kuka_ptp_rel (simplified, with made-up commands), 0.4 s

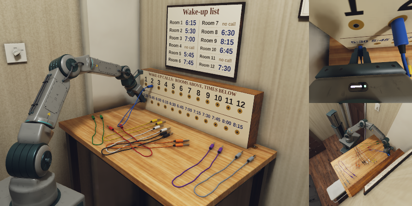R joints -24 43 -33 70 12 35 16, 800 22 67, 59 -19 -78, -31 -95 0, 13. Torso joints 305. Camera -379 -718 497, 83 47 -31, 49 -87 2

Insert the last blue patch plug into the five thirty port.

PTP_REL {A1 0.43, A2 0.50, A3 -0.05, A4 -0.51, A5 0.08, A6 -0.77, A7 0.04}
GRIP(0.0)
